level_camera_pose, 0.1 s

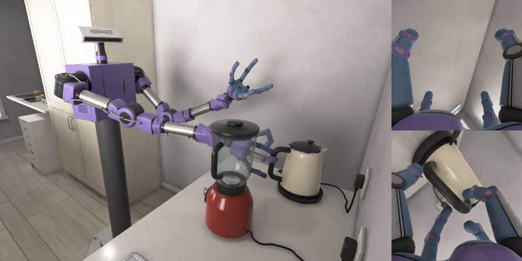R 327 419 856, 95 28 -16, 28 -96 -2, 115, tips 0 -101 179, 30 0 179, 0 34 133, -30 0 179. L 291 123 1150, 49 -64 -60, 20 -59 78, 195, tips 0 110 179, 110 0 179, 0 -110 179, -110 0 179. Camera 1495, 0 34 94, 100 -1 0
R582605464595528484528404498115t500500500i500500500m500500500r500500500 L573531538549436440520441578195t500500500i500500500m500500500r500500500

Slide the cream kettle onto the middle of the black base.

R581603464596523485523403499115r500500501
